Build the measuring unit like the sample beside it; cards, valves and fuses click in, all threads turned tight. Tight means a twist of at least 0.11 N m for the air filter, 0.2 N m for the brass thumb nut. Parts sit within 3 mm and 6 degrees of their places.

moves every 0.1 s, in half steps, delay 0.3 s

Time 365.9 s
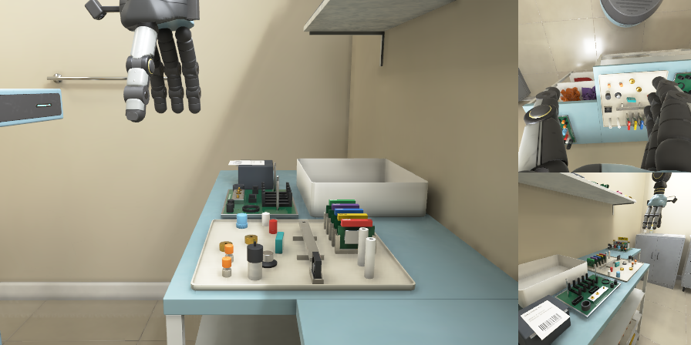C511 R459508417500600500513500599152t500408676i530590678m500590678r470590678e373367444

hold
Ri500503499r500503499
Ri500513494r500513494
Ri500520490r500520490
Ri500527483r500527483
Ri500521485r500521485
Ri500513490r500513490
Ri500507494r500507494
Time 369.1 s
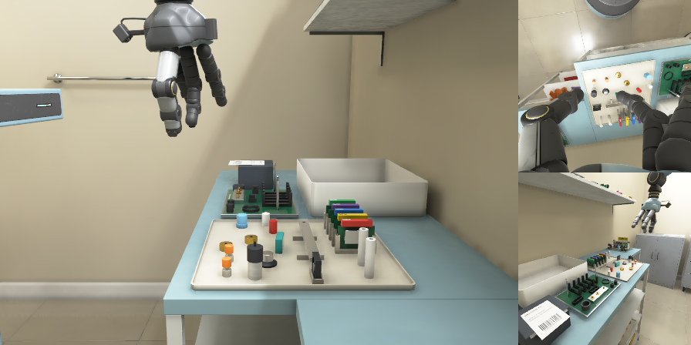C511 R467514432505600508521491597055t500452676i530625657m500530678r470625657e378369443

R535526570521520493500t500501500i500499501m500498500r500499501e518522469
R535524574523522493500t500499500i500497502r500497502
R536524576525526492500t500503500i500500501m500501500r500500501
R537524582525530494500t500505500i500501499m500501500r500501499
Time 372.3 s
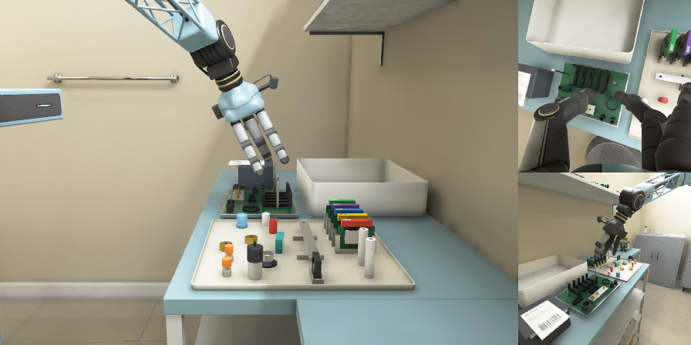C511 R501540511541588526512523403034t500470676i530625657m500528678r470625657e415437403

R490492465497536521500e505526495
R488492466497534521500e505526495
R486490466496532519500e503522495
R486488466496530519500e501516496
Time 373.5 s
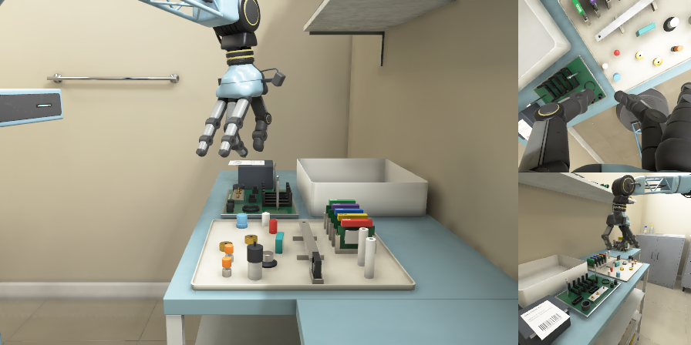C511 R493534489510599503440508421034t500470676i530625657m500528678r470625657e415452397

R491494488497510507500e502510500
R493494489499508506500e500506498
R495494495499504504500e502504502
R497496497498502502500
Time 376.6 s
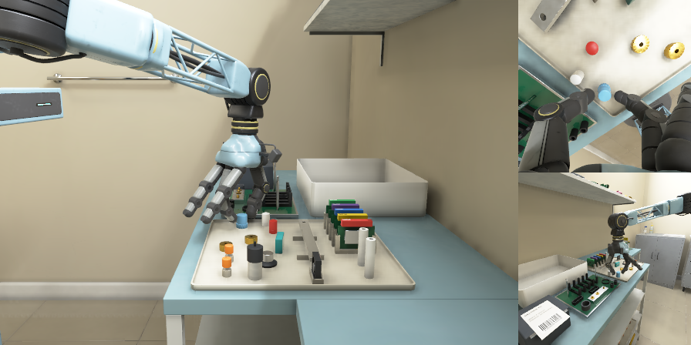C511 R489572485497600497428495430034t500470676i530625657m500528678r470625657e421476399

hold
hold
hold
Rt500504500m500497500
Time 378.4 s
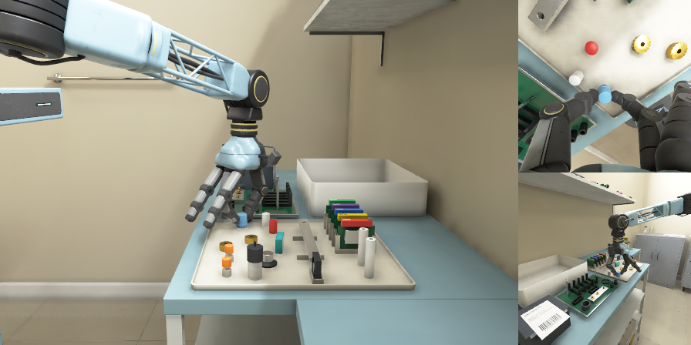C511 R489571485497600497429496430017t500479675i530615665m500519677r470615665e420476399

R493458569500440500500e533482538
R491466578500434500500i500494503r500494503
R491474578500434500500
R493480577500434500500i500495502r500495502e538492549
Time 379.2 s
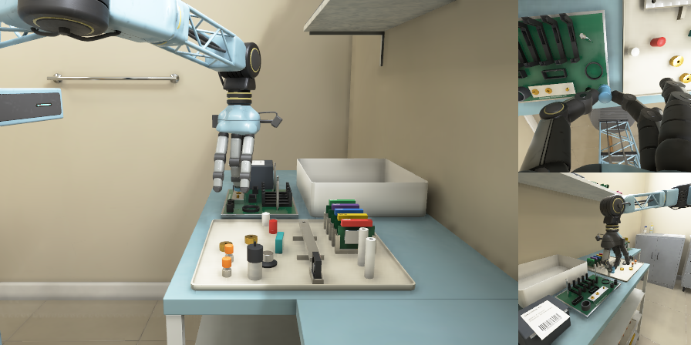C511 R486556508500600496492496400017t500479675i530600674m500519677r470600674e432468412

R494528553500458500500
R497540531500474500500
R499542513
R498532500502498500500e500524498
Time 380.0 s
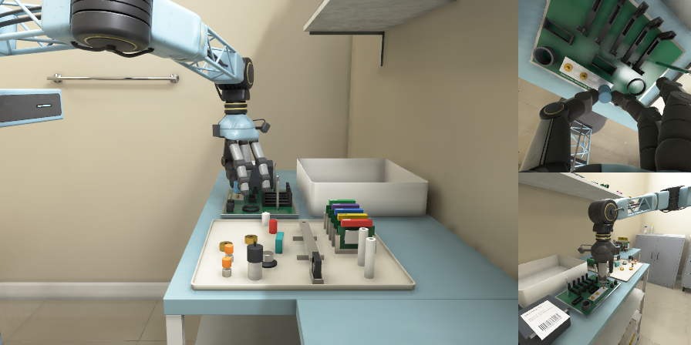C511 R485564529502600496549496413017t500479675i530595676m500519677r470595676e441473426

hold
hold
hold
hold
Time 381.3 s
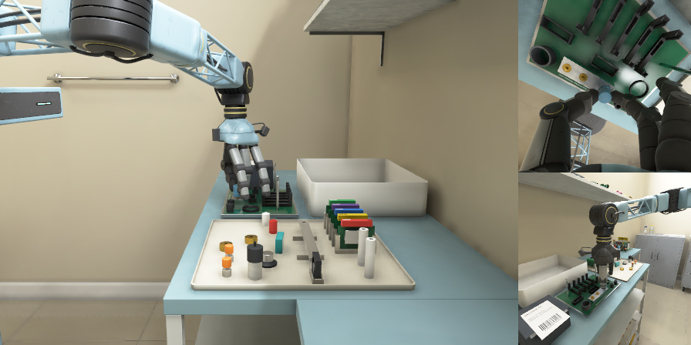C511 R484566529502600497549496413017t500479675i530595676m500519677r470595676e441474426

R500502500500572500500t500513496m500479492
R500502500500580500500t500511496m500482493e502510502
R500502500500584502500m500483493
R500502500500586502500t500510496m500484494e500512500
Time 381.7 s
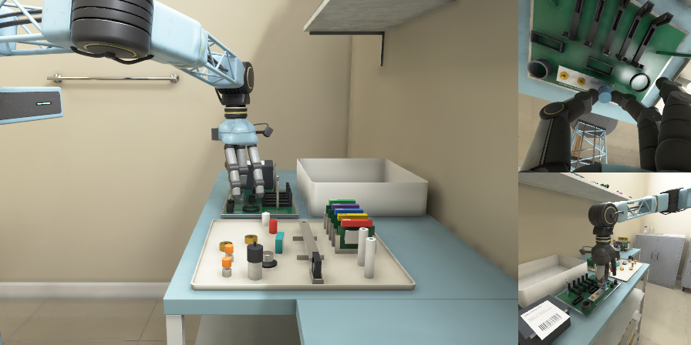C511 R484566529501600496525496403017t500479675i530595676m500519677r470595676e441475427

R500502500500586500500
R502500500500584500500t500510497m500485495e500512502
R502502500500584500500
R502502500500584500500
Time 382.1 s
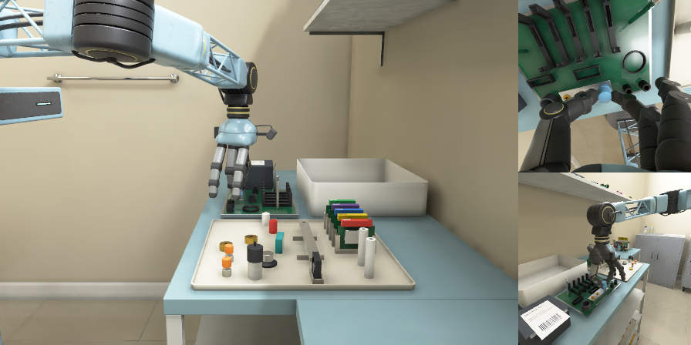C511 R485566529498600497455496411018t500478675i530594677m500519677r470595676e442477427

R500502500500584500500t500509497e497510495
R502502500500584502500
R502502498500584502500
R500502498500584500500e497506495
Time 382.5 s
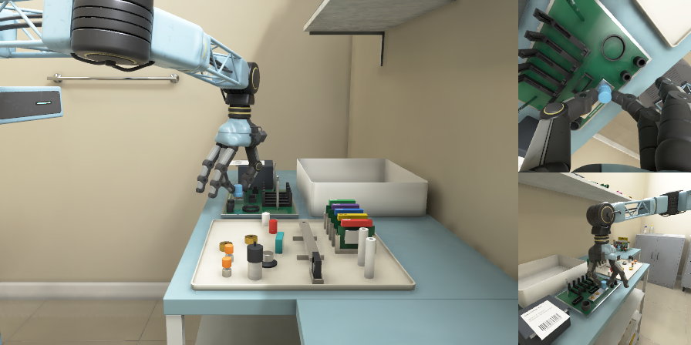C511 R485566529497600498411496454018t500478676i530594677m500520678r470595676e441479426

R500502498500584500500e493512489
R500500498500584500500
R500502498500582500500e494510491
R500502498500580500500
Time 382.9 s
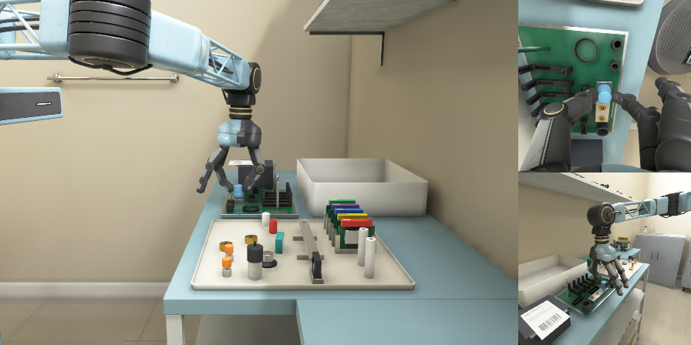C511 R485566529496600501401496515018t500478676i530594677m500520678r470595676e440480424

R500502498500580502500
R500502498500580502500e497506495
R500500498500580500500e494514491
R500500498500580500500
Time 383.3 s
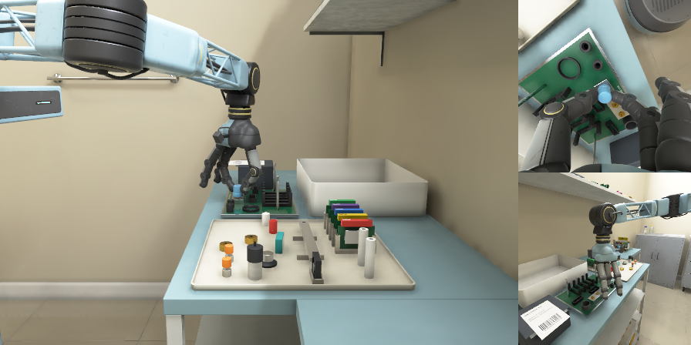C511 R485566529497600503423496564018t500478676i530594677m500520678r470595676e439481423

R500502498500576500500
R500502498500566500500
R500502498500540500500e497504495
R500500498500514500500
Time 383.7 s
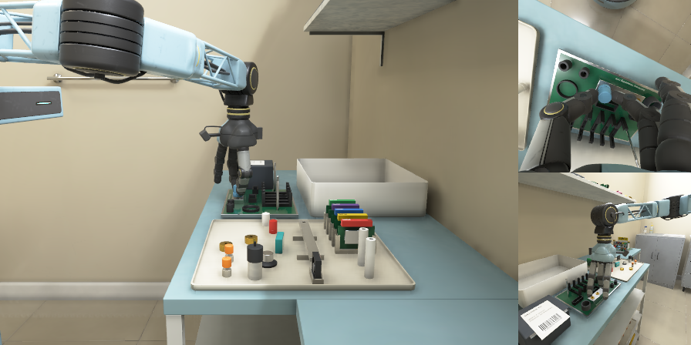C511 R485566529499600504472495596018t500478676i530594677m500520678r470595676e438483422

hold
hold
R500502500500498500500t500507498m500488496
R500502500500492500500t500503499m500495498
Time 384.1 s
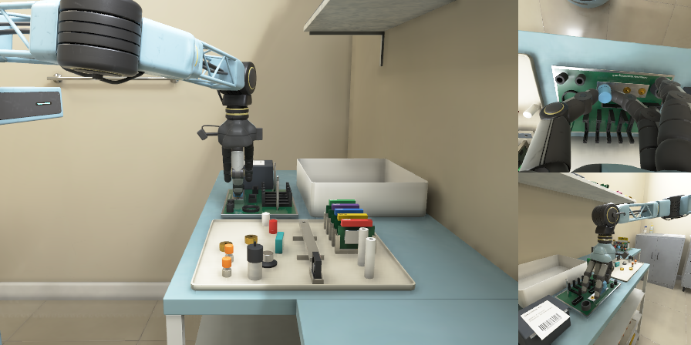C511 R485566529500600505497495600018t500479675i530594677m500520678r470595676e438483421

R500500500500474500500t500499500m500501500
R500500500500452500500e503498505
R500500500500434500500t500499500
R500500502500424500500t500499500m500501500e503496503
R500498502500420500500t500497500m500502500
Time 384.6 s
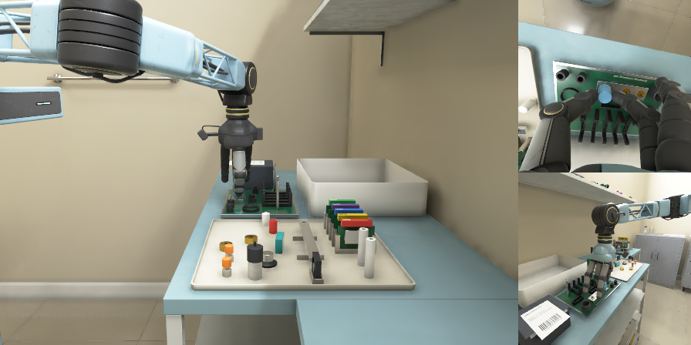C511 R485566529499600505478495597021t500477676i530594677m500522678r470595676e438482421

R500500502500418500500t500495500m500504500e507496511
R500500502500418500500m500503500
R498500500500418500500t500498500i500515492r500514493e503500505
R498498500500418498500i500520488r500520489
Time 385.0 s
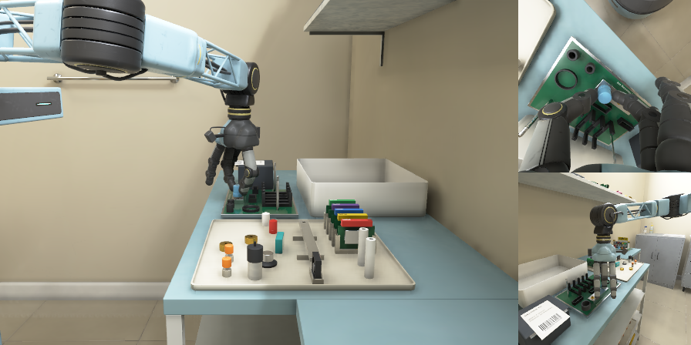C511 R485566529497600503428495569026t500475676i530594677m500524678r470595676e439481423

R498500500500418498500i500520487r500519488
R500498500500418500500i500516489r500514489e507492511
R500498500500418500500i500511492r500510492
R500500500500418500500i500507495r500507494e503498505
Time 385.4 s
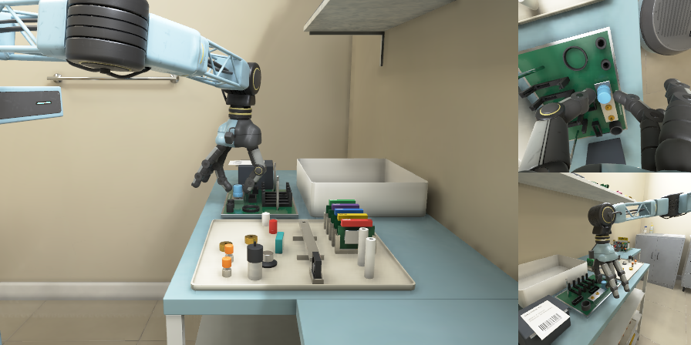C511 R485566529496600501402496522030t500472676i530610668m500525678r470611668e440481424

R500500500500416500500r500504497
R500500500500416500500i500501499
R500500500500416498500i500502498r500501499e505492503
R498500500500414498500
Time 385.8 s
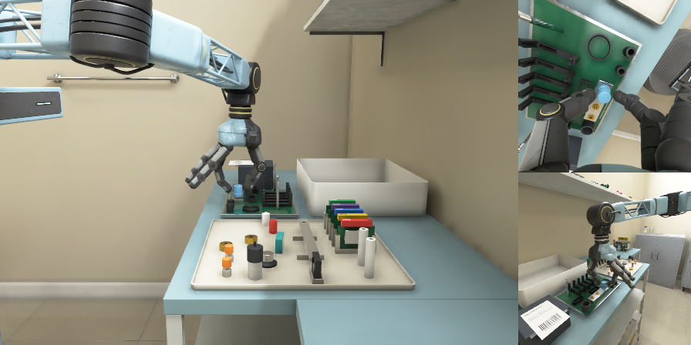C511 R485566529496600498412495454030t500472676i530623659m500525678r470623658e441479426

R498500500500414500500e500498500
R500498500500414500500
R500500500500414500500i500503497
R500500500500420500500e500496498
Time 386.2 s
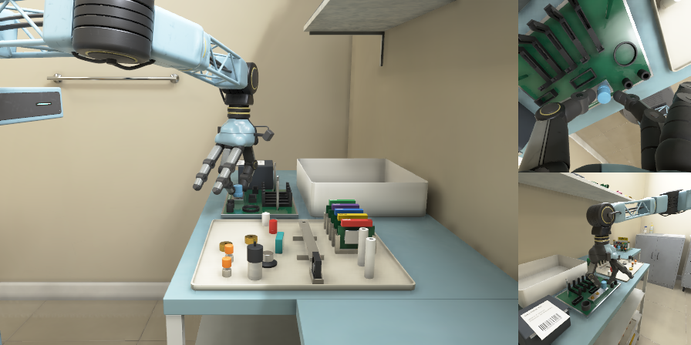C511 R485566529498600496450496413030t500472676i530623659m500525678r470624657e442477427

R498500500500430500500
R500500498502452500500
R500498500502478500500
hold
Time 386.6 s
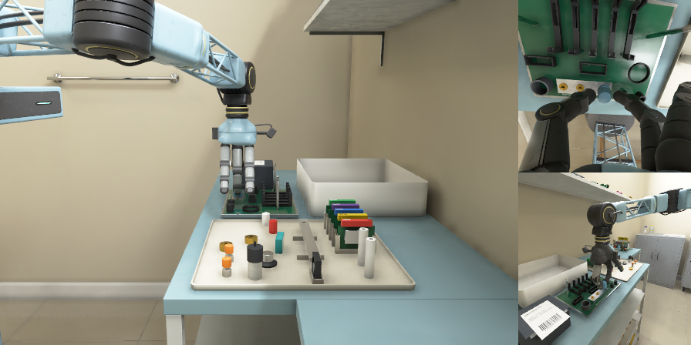C511 R485566529501600495515495401030t500472676i530622659m500525678r470624657e442476427

hold
hold
R500500500500504500500t500503500i500502498m500496500
R500500500498506500500t500505500m500495500
Rm500495500
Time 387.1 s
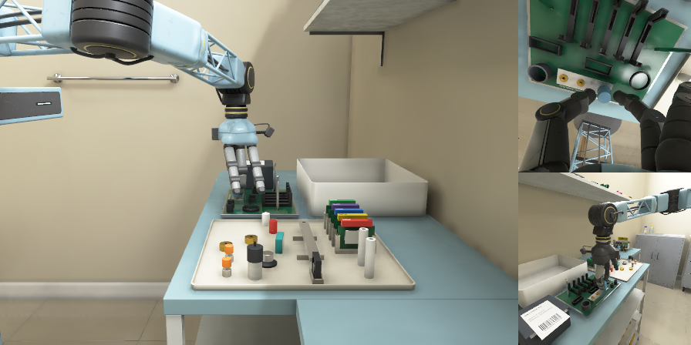C511 R485566529501600496525496403030t500472676i530622659m500525678r470624657e441475426

R500498500500502500500t500505500i500503497m500494500
Rt500505500m500499500
R500500498500504500500t500502499i500503497m500496498r500500501
R500500500500522500500t500506498i500500499m500490496r500496504
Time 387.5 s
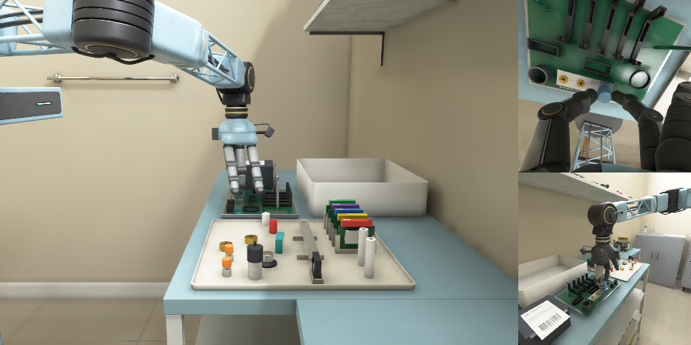C511 R485566529501600496522495403022t500476676i530621660m500521678r470624657e442475427

R500500500500546500500t500509496i500496503m500485494r500493506e502510500
R500500500500568500500i500494505r500493506
R500500500500580500500t500510497i500495504m500485495r500492506
R500498500500584500500i500496503r500492506e500506500
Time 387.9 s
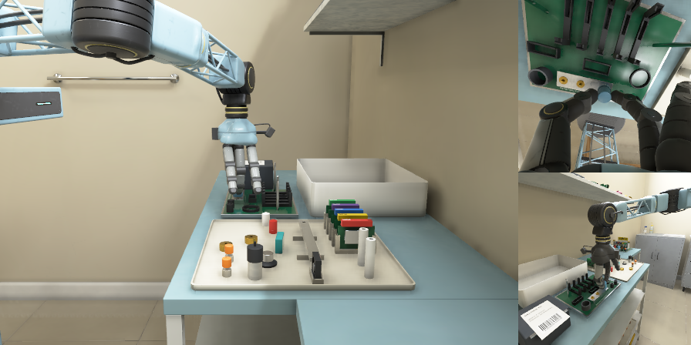C511 R485566529500600496511496401019t500477676i530618663m500520678r470623659e442476427

R500498500500586500500i500496502r500492506
R500500500500586500500i500497502r500492505
R500500500500586500500i500498501r500492505
R500500500500584502500i500495503r500493504e497518495
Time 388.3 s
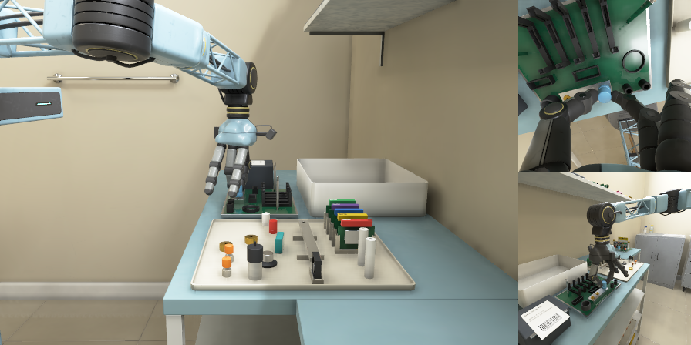C511 R485566529498600496453496412018t500478676i530611668m500519678r470613667e442477427

R500500500500582502500r500493504
R500500498500582500500e497514497
R500500498498582500500t500510496i500496502r500496502
R500500498500582500500e494508491
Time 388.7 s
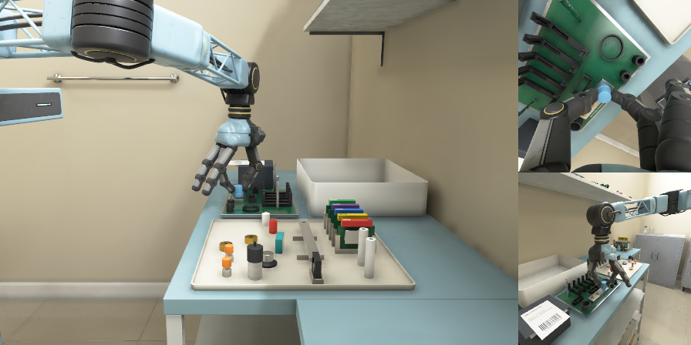C511 R485566529496600499410496457018t500478676i530606671m500519678r470604672e441479426

R500500498500582500500i500497501r500497501
R500500498500582500500i500497501
R500500498500582502500i500496502r500497501e496508491
R500498498500582502500i500495502r500497501
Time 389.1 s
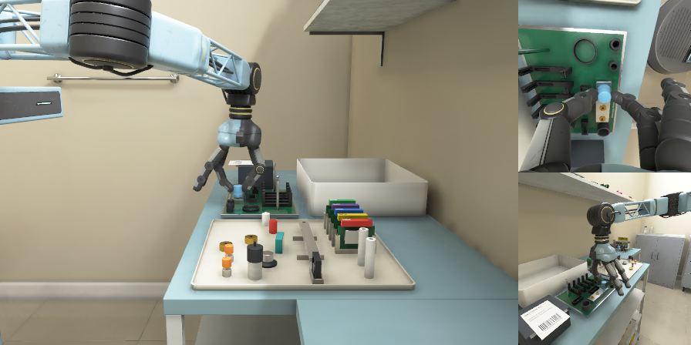C511 R485566529496600501402496517018t500478676i530601674m500519678r470599675e440480424

R500498498500582500500e493508489
R500500500500580500500
R500500500500578500500e494510491
R500500500500576500500
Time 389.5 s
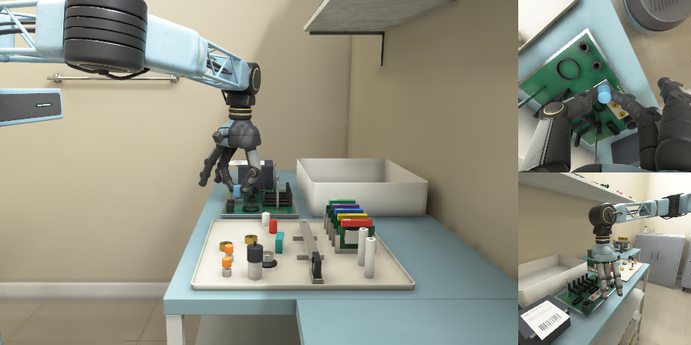C511 R485566529496600503425495566018t500478676i530597675m500519678r470595676e439481423

R500500500500570500500
R498498498500554500500
R500498500500528500500e500504500
hold
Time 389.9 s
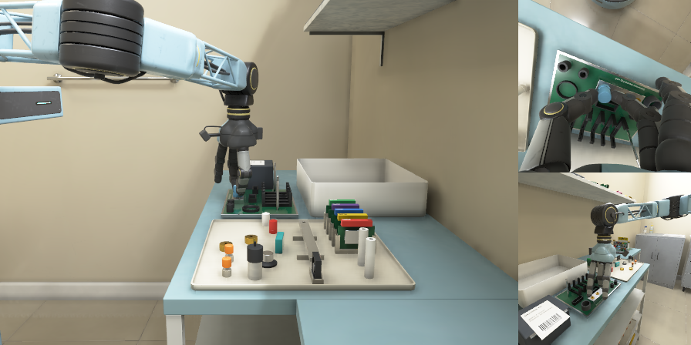C511 R485566529499600505480495598018t500478676i530595676m500519678r470594676e438483421

hold
hold
R500498500500496500500t500506498m500491497
R500500500500492500500t500501500m500498500
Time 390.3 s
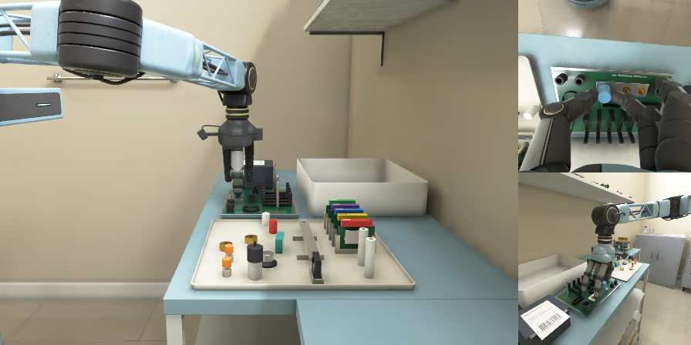C511 R485566529500600505499495600018t500478676i530595676m500519678r470594676e438483421

R500500500500474500500t500499500m500501500
R500500500500454500500
R500500500500436500500t500499500m500501500e503496505
R500500500500424500500
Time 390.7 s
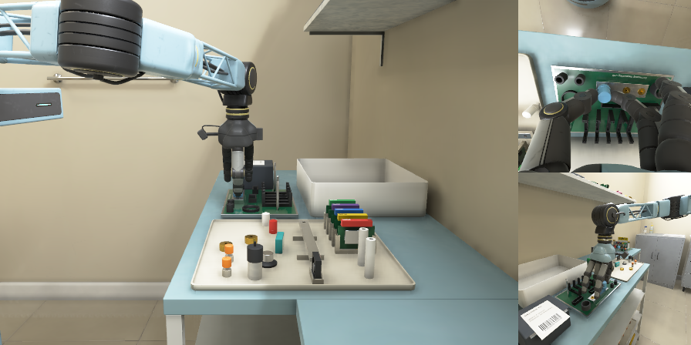C511 R485566529500600505496495600019t500477676i530595676m500520679r470594676e438483421

R500500500500418500500t500496500m500504500e503500505
R500500500500418500500t500495499i500514493m500505499r500514493
R498500502500418498500i500520489r500517491
R498500502500418498500t500499500i500522486r500517490e507496511
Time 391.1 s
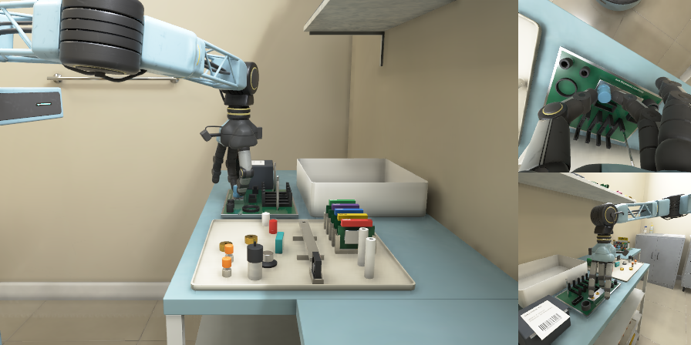C511 R485566529497600504447495584023t500476676i530595676m500522679r470594676e439482422

R500498502500418500500i500515489r500516489
R500500500500418500500i500510492r500513490
R500498498500418500500i500506495r500509492e503496505
R498500500500420500500r500505496
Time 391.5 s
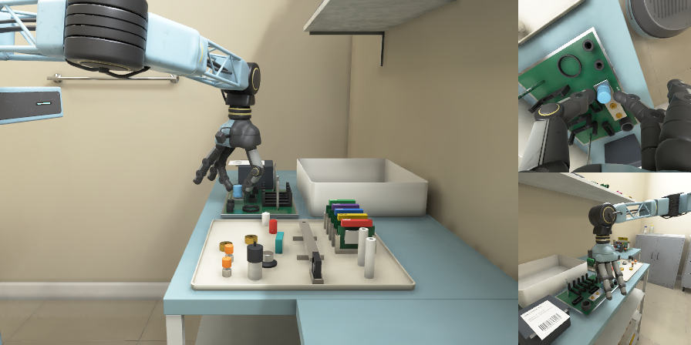C511 R485566529496600502407495538031t500472675i530616664m500526678r470612667e440481424

R500500500500418500500i500502498m500499500
R500500500500416498500r500501499e503494505
R500500500500416498500
R500500500500414500500r500501499
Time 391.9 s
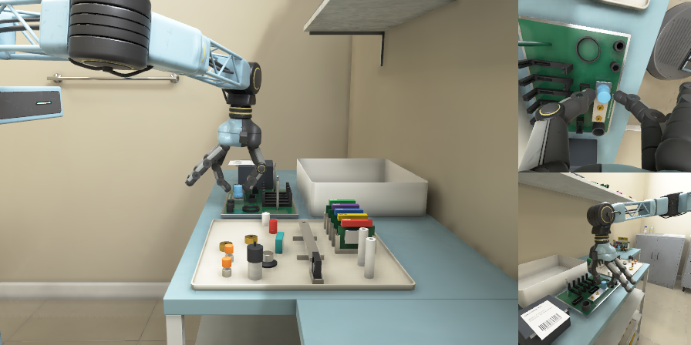C511 R484566529495600500401495485031t500472676i530623658m500526678r470623658e441480425

R498500500500414500500r500503497e505490503
R498500500500414500500r500505496
R500500498500414500500e502494500
R500498500502414500500r500502498
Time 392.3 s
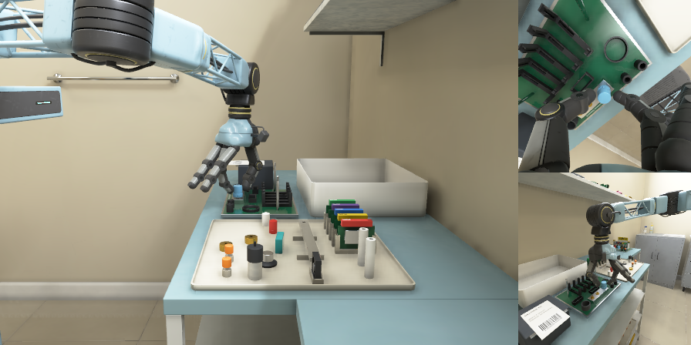C511 R485566529497600497430495429030t500472676i530624657m500525678r470621660e442477427

R498500500502420500500e499500496
R500498500500430500500
R500500500500452500500
R500500500500478500500
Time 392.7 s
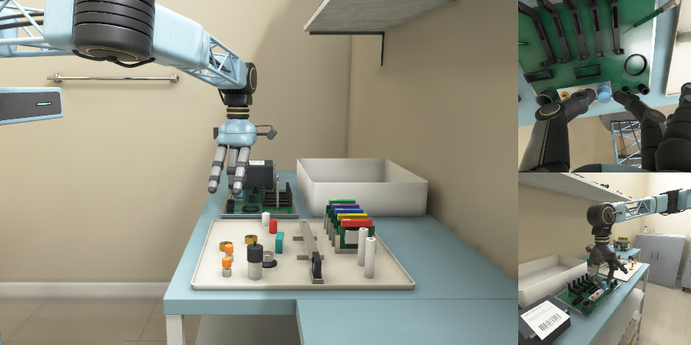C511 R485566529499600496487496401030t500472676i530624657m500525678r470625657e442476427

hold
hold
hold
R500500500500504500500t500503500m500497500
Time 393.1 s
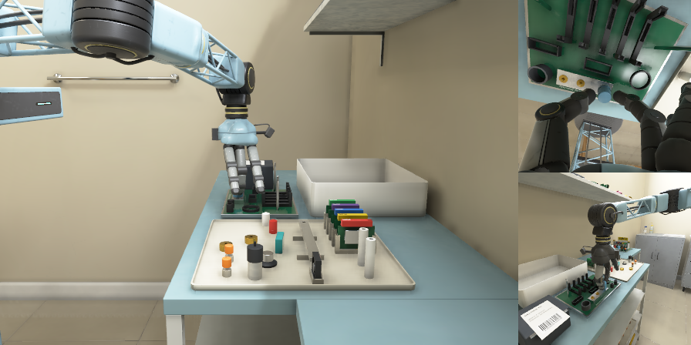C511 R484566529501600496524496403030t500472676i530624657m500525678r470625657e442475427

R500500500500506498500t500505500m500496500
Rm500496500
R500498500500502500500t500505500m500496500
Rt500500501m500496500
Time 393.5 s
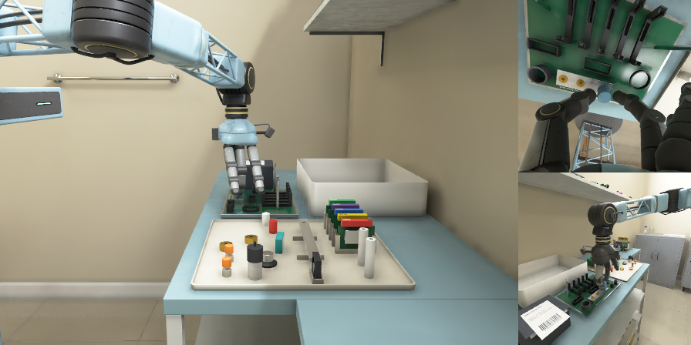C511 R485566529501600496522496403027t500473676i530624657m500524678r470625657e442475427

R500500500500504500500t500499500m500499500
R500500500500524500500t500504498i500499501m500496498r500499501e500510498
R500500500500546500500t500508497i500494505m500490496r500494505
R500500500500566500500t500511496i500493506m500486495r500493506
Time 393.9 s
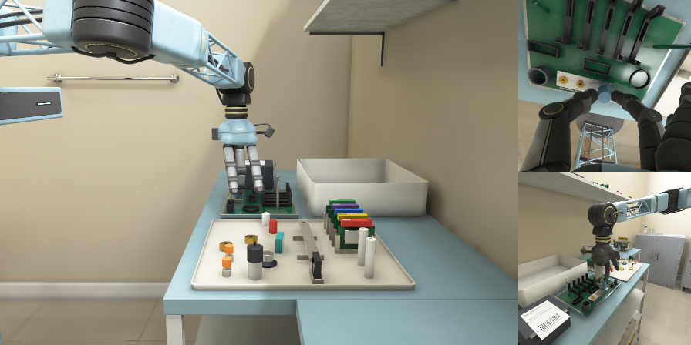C511 R485566529501600496521496402021t500476676i530624657m500521678r470625657e442475427

R500498500500580500500i500492506r500492506e500506500
R500498500500586500500i500492506r500492506
R500500500500586502500i500492506r500492506e500508500
R500500500500586500500i500492505r500492505e500510500
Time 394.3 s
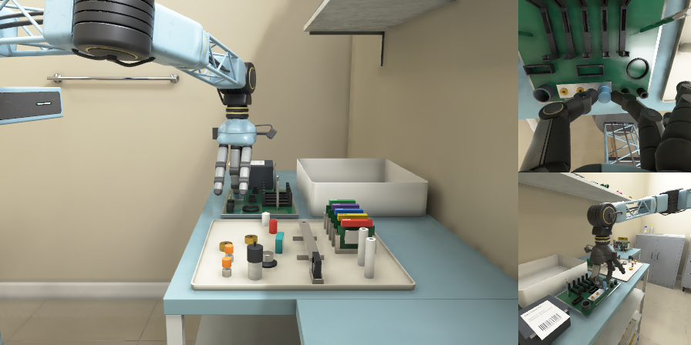C511 R485566529499600496474496403018t500478675i530618663m500519677r470618663e442476427

R500498500500586500500i500492505r500492505
R500498500500584500500i500492505r500492505e497508495
R500500500500582502500i500492505r500492505
R500500500500582500500i500492504r500492504e497508495
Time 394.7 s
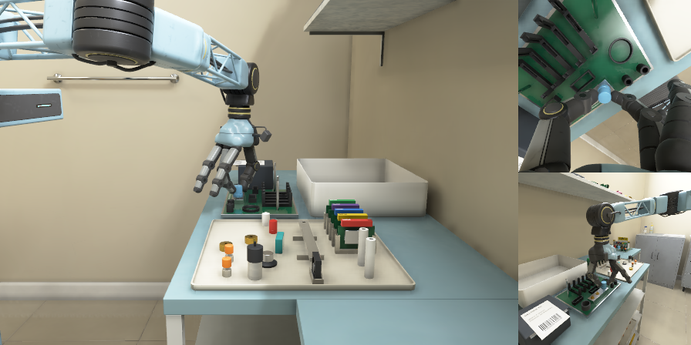C511 R485566529497600497426496433018t500478675i530609669m500519677r470609669e442478427

R500498500500582500500t500509497i500493503
R500498500500582500500e493512489
R500498500500582500500i500497502r500496501
R500500500500582500500
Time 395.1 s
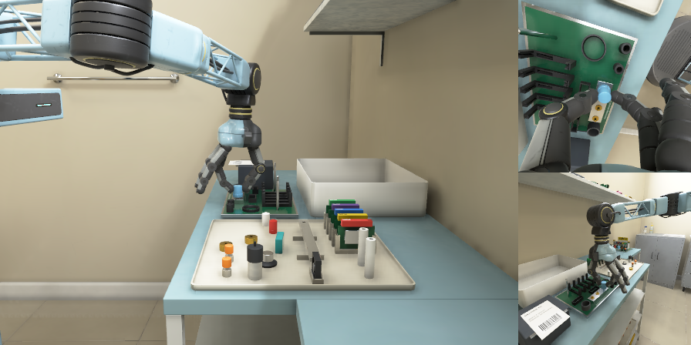C511 R485566529496600499401496488018t500478675i530599674m500519677r470599675e441479426

R500498498500580500500e493506489
R500498498500580500500
R500500500500582502500e493508489
R500498500500582502500
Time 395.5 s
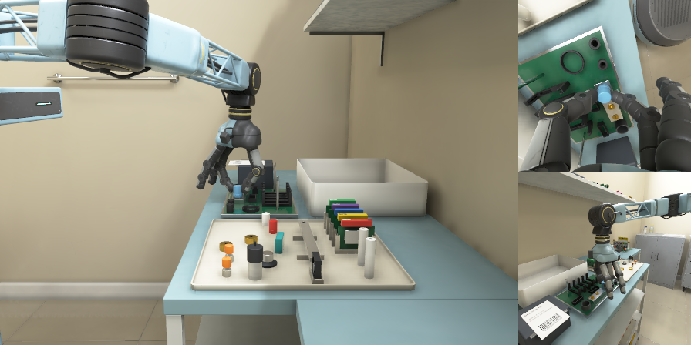C511 R485566529496600502412496548018t500478675i530596676m500519677r470594676e440481424

R500498500500580500500e494510491
R500500500500576500500
R500498500500568500500
R500498500500552500500
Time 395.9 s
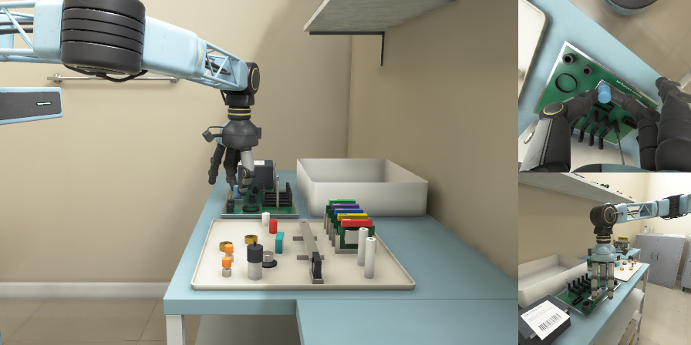C511 R485566529498600504462495592018t500478675i530595677m500519678r470594676e438483422

R500498500500528500500
hold
hold
R500498500500498500500t500508498m500489496
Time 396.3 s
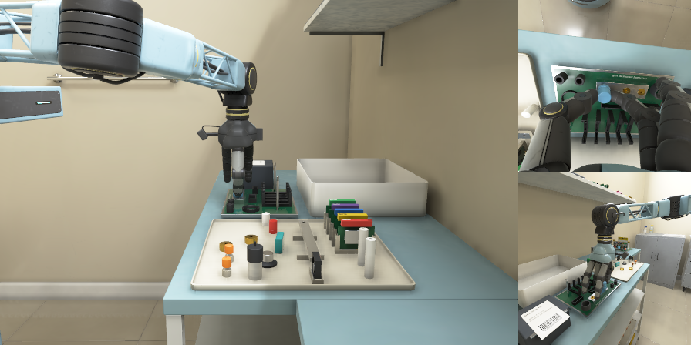C511 R485566529500600505500495600018t500478675i530595677m500519678r470594676e438483421

R500500500500492500500t500503499m500495498
R500500500500474500500t500499500m500501500e500506500
R500500500500454500500
R500500500500434500500t500499500
